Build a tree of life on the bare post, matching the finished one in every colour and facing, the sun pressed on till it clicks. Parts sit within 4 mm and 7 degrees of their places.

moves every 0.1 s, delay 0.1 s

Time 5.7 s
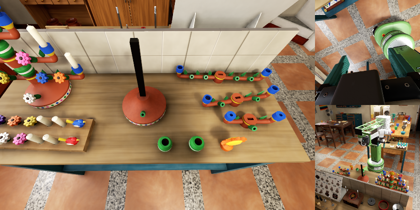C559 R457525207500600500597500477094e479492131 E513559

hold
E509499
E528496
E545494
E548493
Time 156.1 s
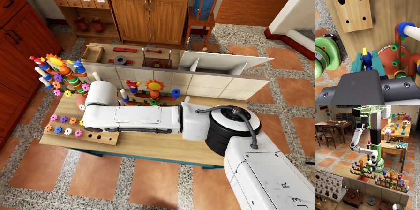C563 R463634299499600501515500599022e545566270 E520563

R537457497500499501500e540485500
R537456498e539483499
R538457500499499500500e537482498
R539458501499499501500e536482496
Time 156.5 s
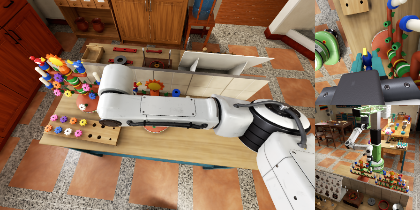C563 R478616297498600501513499599022e562560270 E520563

R539459504e535480495
R540460507500499501500e534477494
R540462510e535465496
R541464514e534462495
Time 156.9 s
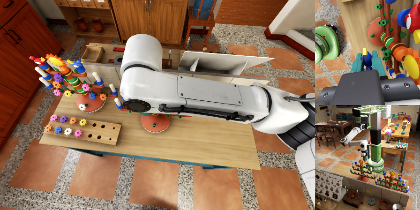C563 R495599299496600501512500599022e577552268 E520563

R542469521499500499500e527469494
R541477527499500498500e519479494
R534493531500501498500e509489497
R526507530500501497500
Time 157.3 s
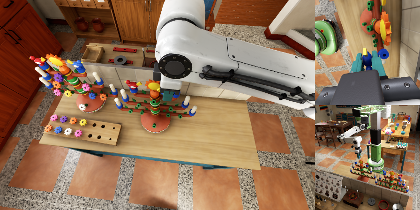C563 R512586307497600500512500599022e588539266 E520563

R515517521
R506518511
R501513504
hold
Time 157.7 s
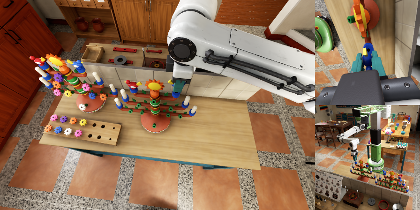C563 R519591316499600500513500599022e589540265 E520563

hold
R500499499
hold
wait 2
R500501500
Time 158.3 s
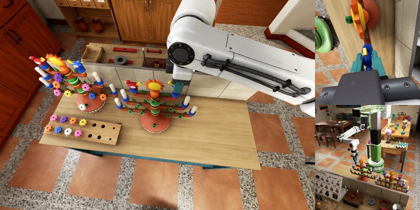C563 R520593316500600500513500599022e589541265 E520563

R501503500
R500505499
R500505499
R500505500
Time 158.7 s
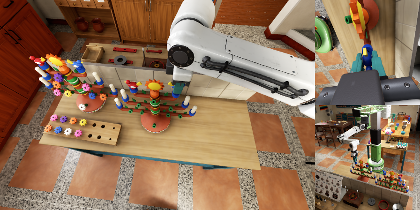C563 R520594316500600500513500599022e589542265 E520563

R500505500
R500506500
R500506500
R500506500
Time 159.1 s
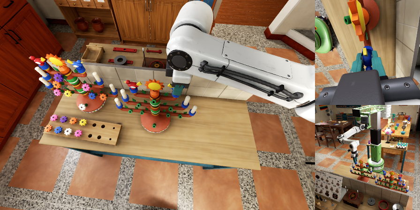C563 R520597316500600500513500599022e589543265 E520563

R500504500
hold
hold
hold
R500500499501500500516
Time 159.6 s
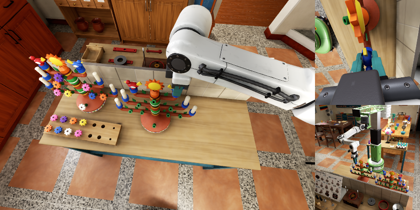C563 R520598316500600500513500599022e588544264 E520563

hold
hold
R500499500
hold
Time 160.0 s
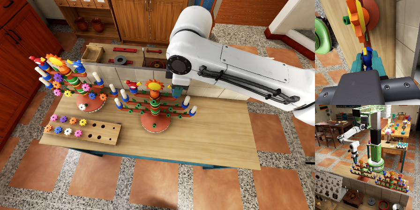C563 R520598316500600501513499599028e589544264 E520563

hold
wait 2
R500495500
R500487500499500500500
R500479500
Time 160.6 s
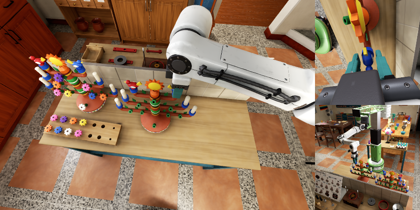C563 R520597316500600501513499599038e589544264 E520563

R499474500e501483504
R498474498500501500500
R496478495500503500500
R489483489500506500500
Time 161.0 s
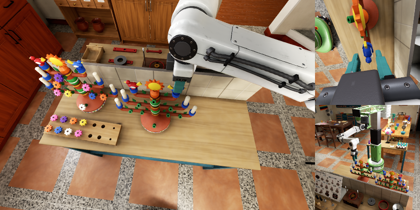C563 R519588316500600500513500599038e589538266 E520563

R481484482500510500500e495483507
R472490474500514500500e493478509
R467500471500516500500
R463508470500516500500
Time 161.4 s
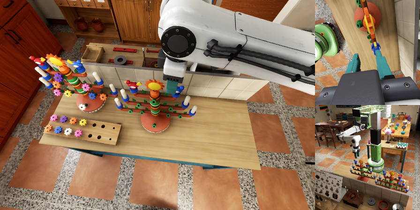C563 R512582309500600501526499596038e587532268 E520563

R464511471499515500500
R470510477500512500500
R480506485500509500500
R490503492500505501500
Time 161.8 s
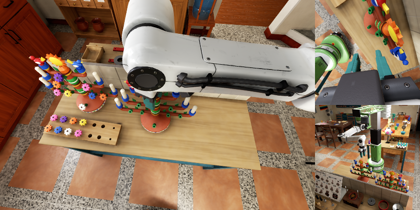C563 R498585298500600500546499589038e579535272 E520563

R496501497500502501500
hold
hold
hold
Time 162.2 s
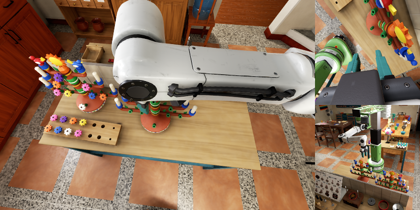C563 R495586296500600501550500587038e578536273 E520563

B500501500
B500507500
B500518500
R499500500 B500531500
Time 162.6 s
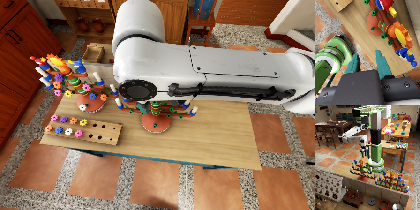C563 R495586296499600501550500587038e578537272 E520563

B500540500
B500543500
B500543501
B500538501
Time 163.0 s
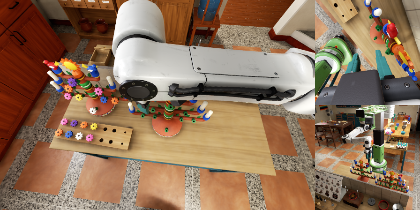C563 R495586296500600501550500587038e580536272 E520563

B500529500
B500517500
hold
hold
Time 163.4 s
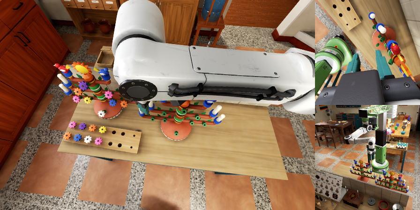C563 R495586296500600501550500587038e578536272 E520563

hold
hold
R495504499500503500508
R489511498500507500500
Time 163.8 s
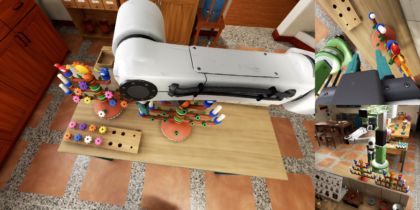C563 R495586296500600501550500586038e578536272 E520563

R477522496500512500500
R468531494500516500500
R463537493500519500500
R462538493500519500500
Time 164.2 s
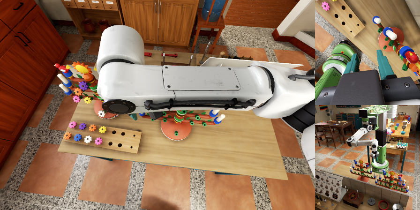C563 R485596294500600500566500575047e570542274 E520563

R461538493500519500500e464524502
R461538493500519500500e464523500
R462538493500519500500e463523498
R462538493500519500500e462524495
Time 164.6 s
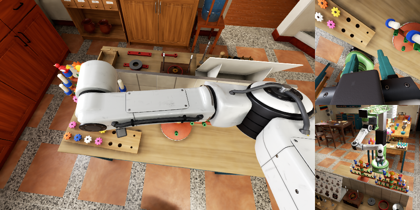C563 R469613291500600500584500554046e555553275 E520563

R462537493500519500500e461523493
R461537493500519500500e461522491
R461538493500519501500e460520490
R460538493500519501500
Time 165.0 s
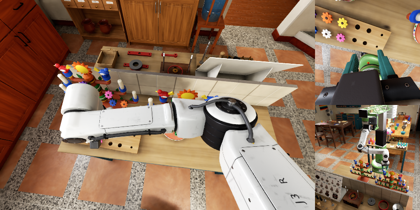C563 R453629288501600499596499529046e538562273 E520563

R461538494501519501500
R461538493501519501500
R462536494501519501500
R465534495501517500500e458507481
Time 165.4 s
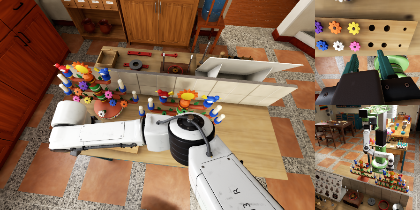C563 R437645285500600499600500502046e520570266 E520563

R475525497501513500500
R486515498501509501500
R495506499501505501500
hold
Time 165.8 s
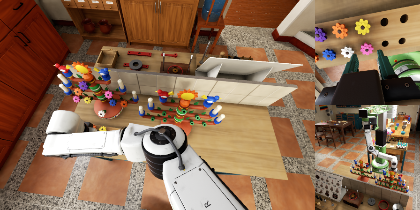C563 R428654284501600500599499485046e507572260 E520563

R499499501
hold
hold
R500506500
